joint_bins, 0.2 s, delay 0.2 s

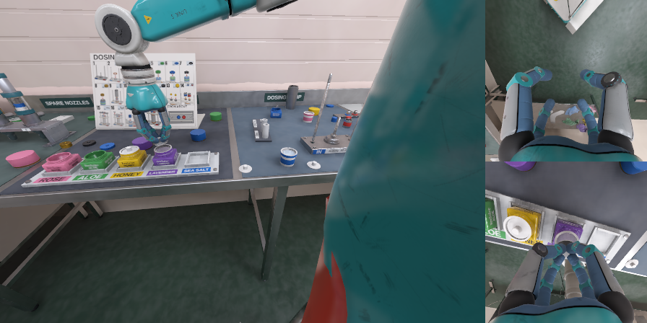R joints 79 51 -86 82 -88 73 33, 528 -257 89, 1 0 -100, -97 -22 -1, 7, tips 0 -9 122, 9 0 123, 0 11 123, -11 0 123. L joints 73 64 -76 132 -97 82 -97, 334 218 137, 1 0 -100, -100 1 -1, 59, tips 0 36 123, 36 0 123, 0 -36 123, -36 0 123. Torso joints 485. Base. Head -54 34. Camera 128 -72 274, 48 -67 -57, -81 -58 0

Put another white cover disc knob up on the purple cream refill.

125 126 127 126 126 125 128 1 128 128 128 128 128 128 128 128 128 128 128 128 128 128 128 128 128 128 128 121 128 128 128 128 128 128 128 128 128 128 128 128 128 128 128 128 128 128
